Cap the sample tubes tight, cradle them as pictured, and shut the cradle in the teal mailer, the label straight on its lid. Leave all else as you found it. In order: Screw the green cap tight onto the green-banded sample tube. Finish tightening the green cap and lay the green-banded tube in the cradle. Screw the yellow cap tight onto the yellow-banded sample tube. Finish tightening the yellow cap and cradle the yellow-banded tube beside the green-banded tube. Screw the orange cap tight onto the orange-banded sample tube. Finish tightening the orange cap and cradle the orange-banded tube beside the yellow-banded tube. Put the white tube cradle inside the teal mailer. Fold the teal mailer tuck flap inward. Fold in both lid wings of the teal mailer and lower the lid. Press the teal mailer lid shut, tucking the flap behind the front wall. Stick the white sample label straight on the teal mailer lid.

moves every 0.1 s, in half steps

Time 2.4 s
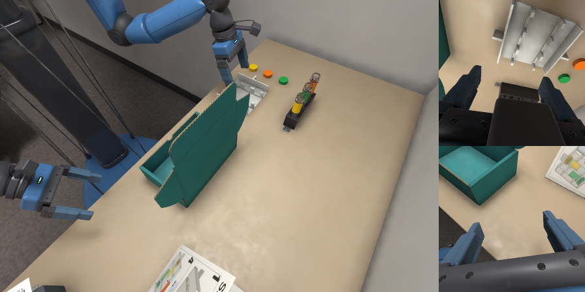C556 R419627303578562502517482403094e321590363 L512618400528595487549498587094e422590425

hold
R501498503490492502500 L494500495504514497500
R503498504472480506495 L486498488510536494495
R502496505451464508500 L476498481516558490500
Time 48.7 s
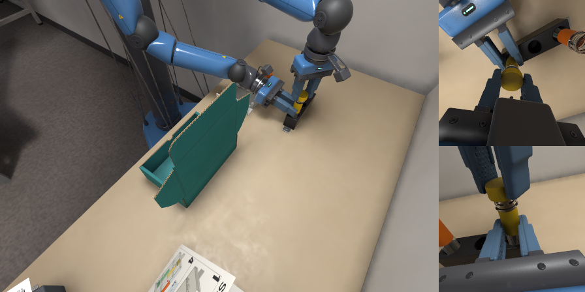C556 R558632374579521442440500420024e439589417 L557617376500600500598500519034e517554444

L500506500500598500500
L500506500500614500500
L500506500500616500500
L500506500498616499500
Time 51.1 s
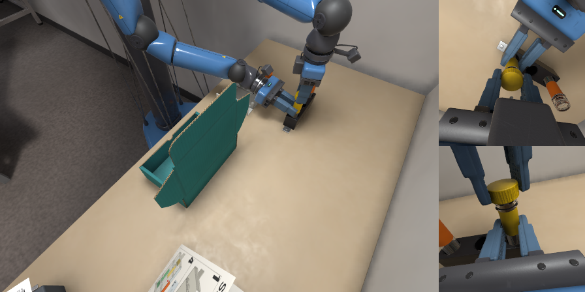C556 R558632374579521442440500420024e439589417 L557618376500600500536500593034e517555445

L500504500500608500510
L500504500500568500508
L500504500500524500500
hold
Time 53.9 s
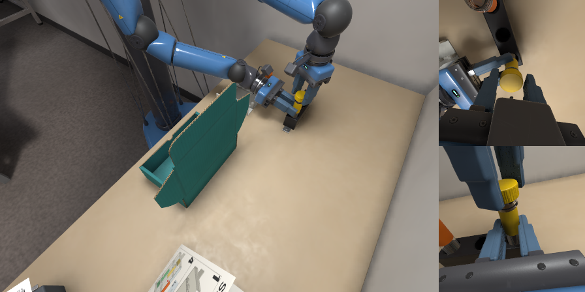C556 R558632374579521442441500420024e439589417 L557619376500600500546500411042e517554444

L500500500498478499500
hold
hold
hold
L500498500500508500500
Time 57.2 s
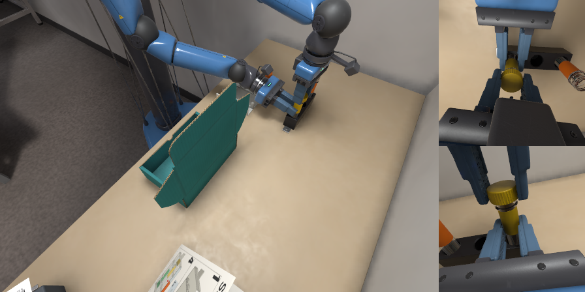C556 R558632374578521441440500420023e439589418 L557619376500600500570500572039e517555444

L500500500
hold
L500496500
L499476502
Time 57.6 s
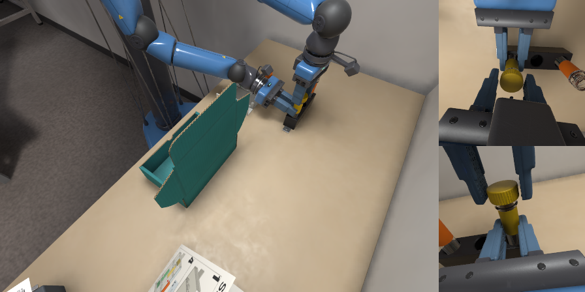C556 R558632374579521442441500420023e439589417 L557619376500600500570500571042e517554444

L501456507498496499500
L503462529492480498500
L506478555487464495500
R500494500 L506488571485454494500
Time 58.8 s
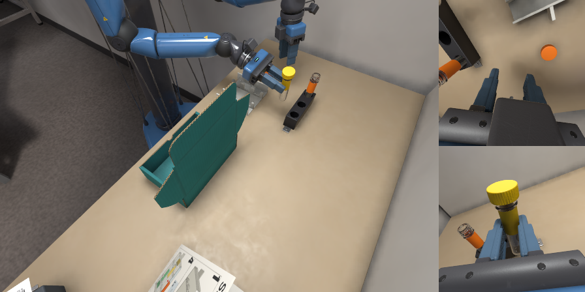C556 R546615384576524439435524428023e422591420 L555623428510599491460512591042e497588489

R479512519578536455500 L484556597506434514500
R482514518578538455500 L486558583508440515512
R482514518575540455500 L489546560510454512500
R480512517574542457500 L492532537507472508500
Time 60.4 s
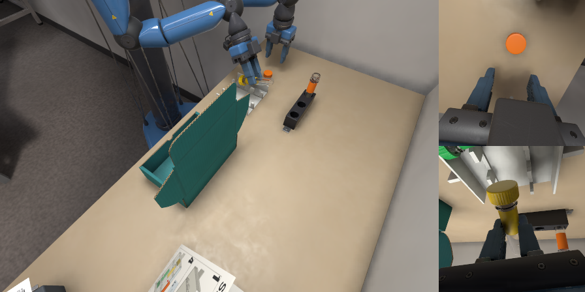C556 R526627403534581451574509567023e428591421 L552637448500600500420500560054e491590499

R476514524549580485500
R477516522545584487500
R479522519536590496500
R479526514529592506500
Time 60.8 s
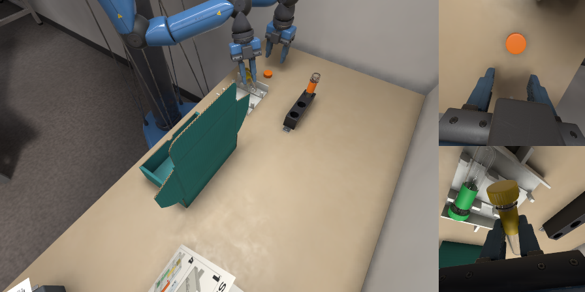C556 R522630407517592464598488516023e435590422 L552637448500600500420500560054e491590499

R480526512527590509500
R483524511525582508500
R488518510517564506500
R492512507511542506500
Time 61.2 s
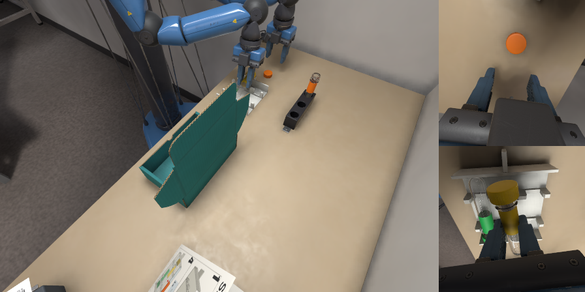C556 R518636410491597479588497452023e444588420 L552637448500600500420500560054e491590499

R496506503505520503500
hold
hold
hold
R500502500
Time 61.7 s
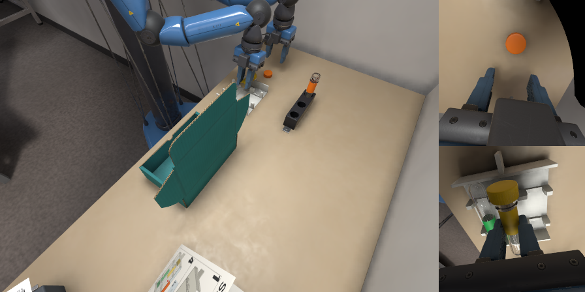C556 R517637410487598484580501440023e445587420 L552637448500600500420500560054e491590499

R500504500499502497500
R498508499
R500510500
R500510500
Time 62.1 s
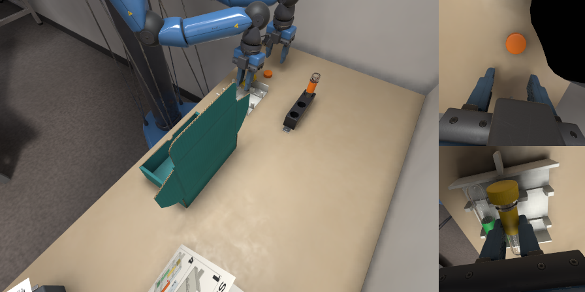C556 R517639410488598484580500439023e445587420 L552637448500600500420500560054e491590499

R499510502
R499510502
R500510500
R500510500
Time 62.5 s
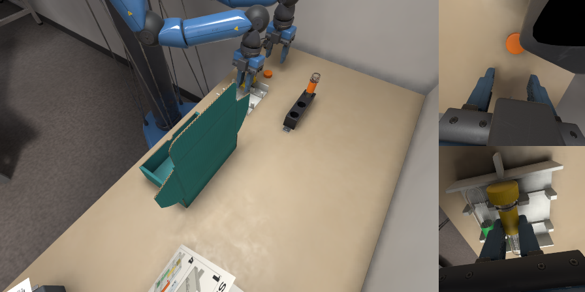C556 R517641410488598484580500440023e444587420 L552637448500600500420500560054e491590499

R500510500
R500510500
R500510500
R500510500
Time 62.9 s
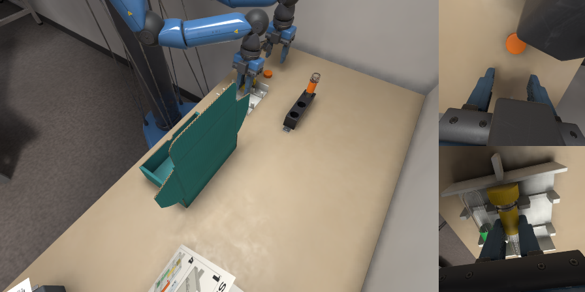C556 R517643410488598484580500439023e444587420 L552637448500600500420500560054e491590499

R500510500
R500510500
R500510500
R500508500
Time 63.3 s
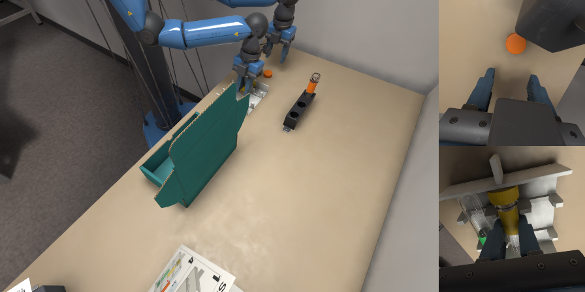C556 R517646410488598484580500439023e445587420 L552637448500600500420500560054e491590499

hold
hold
R500500500
hold
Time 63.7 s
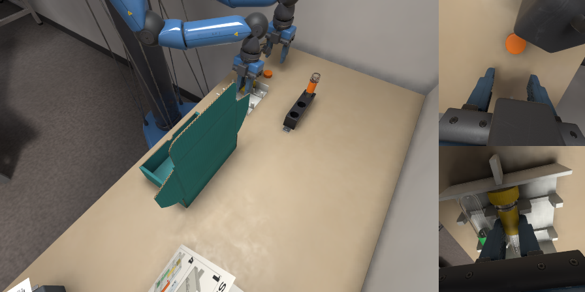C556 R517646410488598483580500439023e445587420 L551637448500600500420500560054e491590499

hold
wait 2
R500500500500500500510
R500500500500500500509
hold
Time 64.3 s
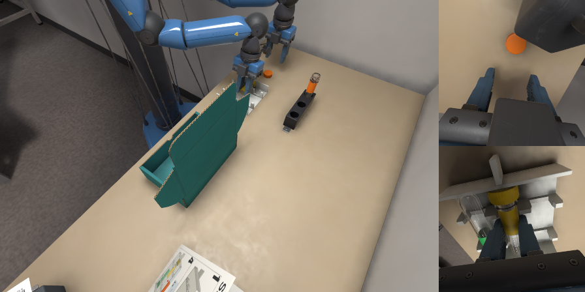C556 R517646410488598483580500439023e445587420 L552637448500600500420500560054e491590499

hold
hold
hold
R500488500
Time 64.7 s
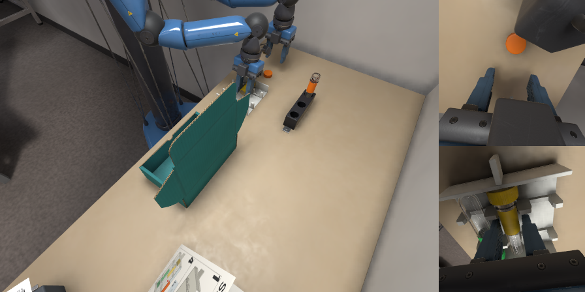C556 R517646410488598484580500439032e445587420 L552637448500600500420500560054e491590499

R500466500
R505450496496486498500
R515444485488460496500
R522452475479438496504 L495504493
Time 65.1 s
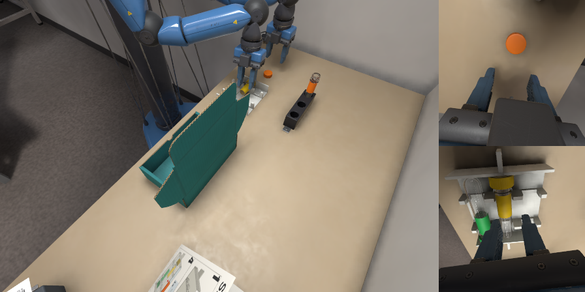C556 R519636409492597478587496452032e444588420 L552637448500600500420500560054e491590499

R529466470471422496500 L485510481
R531478471468420501505 L478518468
R526484475469430507500 L473524461500498500500
R519486481474446507500 L475530467
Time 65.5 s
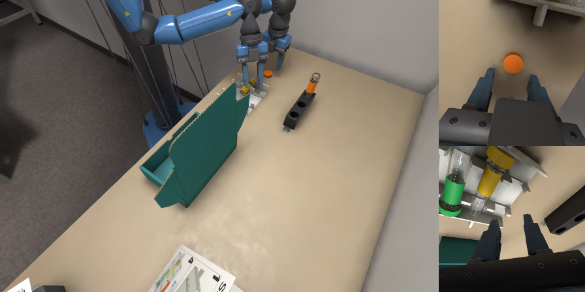C556 R526630402512589456599493514037e440589422 L546642441500600501420500559054e490590498

R515490485481462506500 L486532479
R509494491489476503500 L493532492
R504498497495490502500 L496530498
L499520502498500499470
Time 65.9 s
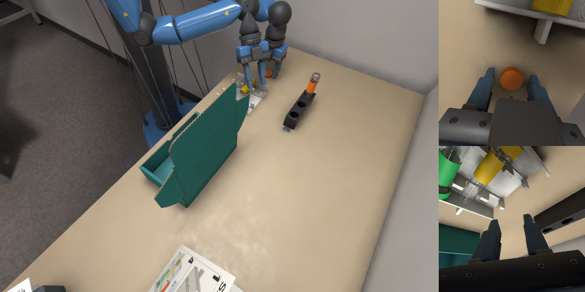C556 R527629401517586452596497529037e439589422 L545648439500600501419500559054e490590497

L500508500
L500502500
hold
hold
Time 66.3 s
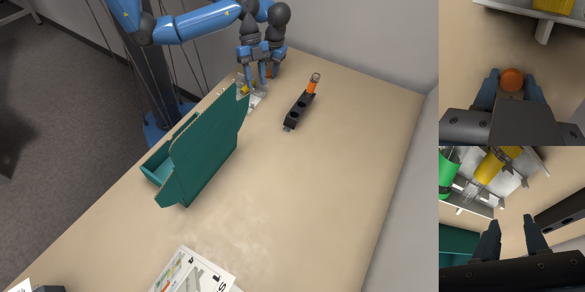C556 R527629401517586452596497529037e439589422 L545649439500600500419500559035e490590497

hold
hold
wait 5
R503498499497494501500
R507494495491482504500
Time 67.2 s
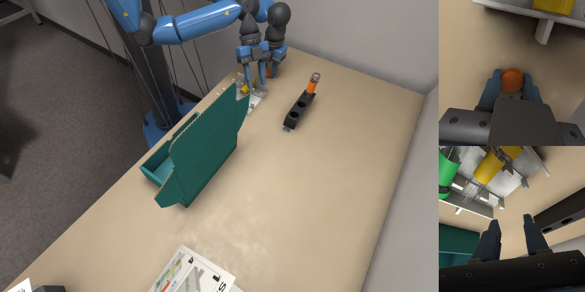C556 R528629400517586452595498530037e439589422 L545649439500600500419500559034e490590497

R511490488482470509503 L503486499500496500500
R515486483473456513500 L504464497500488500500
R523486482462444521505 L513452493498466499500
R529486483454434528500 L525454486496434498500
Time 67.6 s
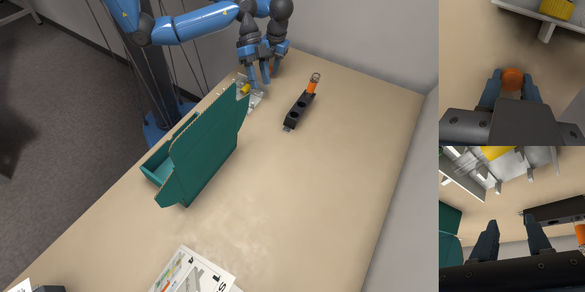C556 R532626397526577442580517558042e437589422 L547643439501600499412501548034e491590497

R531490489450432535500 L534456482494412499500
R533496497448432540500 L538456479492406498500
R537500503446434544500 L536456478492406498500
R535502507445438546500 L536456478491404500500
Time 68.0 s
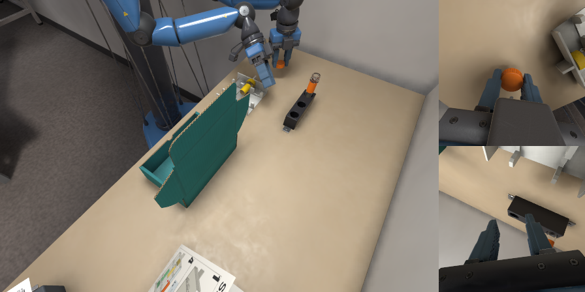C556 R539625396538561431532561572042e437589423 L554633434504600495402503480034e496589492

R534502508442440547500 L537456481490404502500
R534502508441442548500 L537454481492404503500
R535502511440444550500 L535454480492404503500
R535502511438446551500 L535456480491404504500
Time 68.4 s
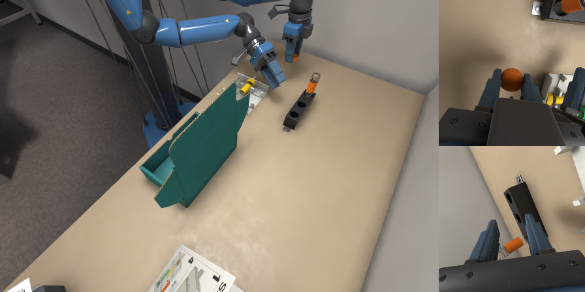C556 R547626398551545427475589538042e439589425 L563623430507599493441499419034e502586487

R534504508438448551500 L537456481489406503500
R534504508436452550500 L537454481488406505500
R533504510433454551500 L535454480490404506500
R534504513433454551500 L536456478490404506500
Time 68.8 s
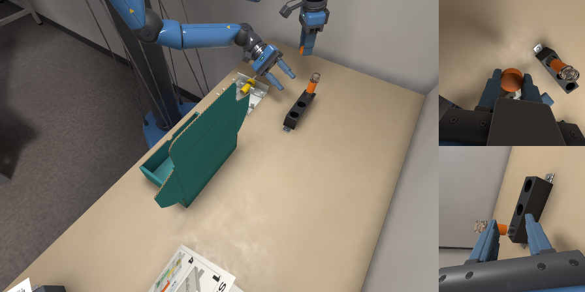C556 R555627400563532429437575478042e442588425 L571613425509599491511490401034e510582481

R535504511431456550500 L530462473492404507500
R533504510430458549500 L521472464495404509500
R534506508433462547500 L510486451499406511500
R537508503443468540500 L499496441503404513500
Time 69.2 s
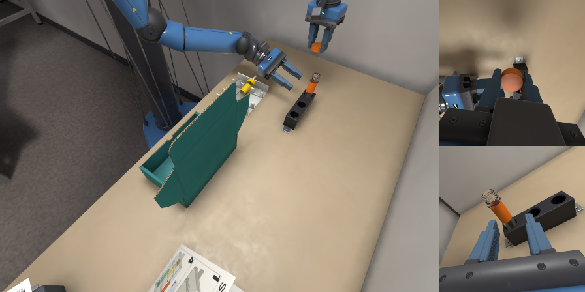C556 R562628402575522437433523429042e445587425 L576607417508600495575490435034e517576472

R540510492458478528500 L493502436503406513500
R541512478480488512500 L490508436503408513500
R541510474495496504500 L491516444502412510500
R535510475 L492524455500418504500
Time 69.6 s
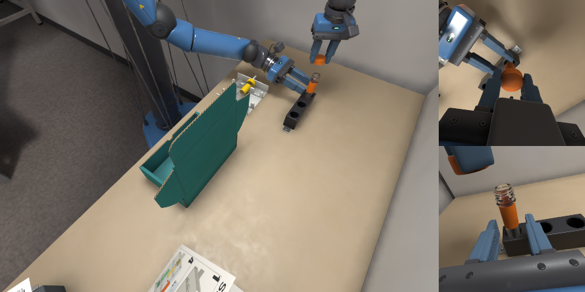C556 R570630399578520441440500420042e454584424 L574608405501600500600499491034e522567461

R524506483500500500500 L492528467498432499500
R508502493 L494524477498448499500
R500500500500500500468 L495512484498466499500
hold
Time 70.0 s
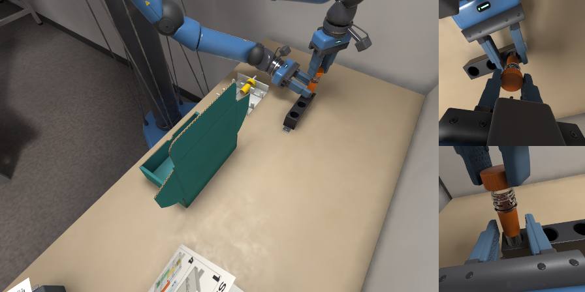C556 R575632396578521441440499420042e459582424 L573614398500600500593500538034e522564458

L498500499500498500500
R500498500
hold
hold
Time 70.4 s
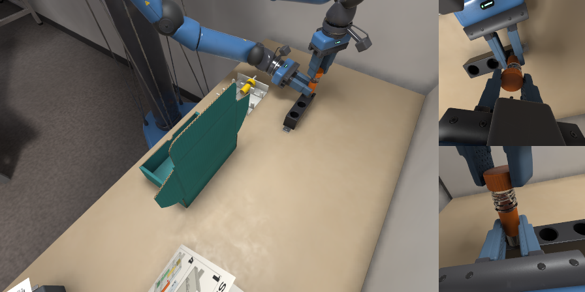C556 R575631396578521441440500420024e458582424 L573614397500600500591500540034e522564458

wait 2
L502500501
L504502502
L504504502
L502506501
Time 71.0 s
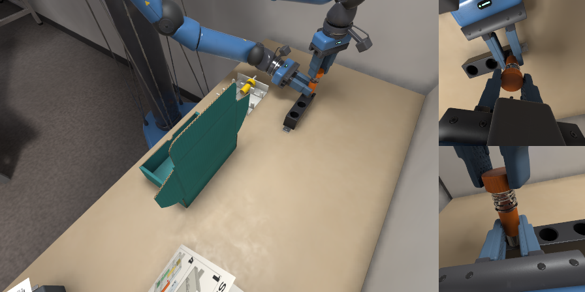C556 R575631396578521441440500420024e458582424 L574615398500600500591500540034e522564458

L500508500
L500508500
L500508500
L500508500
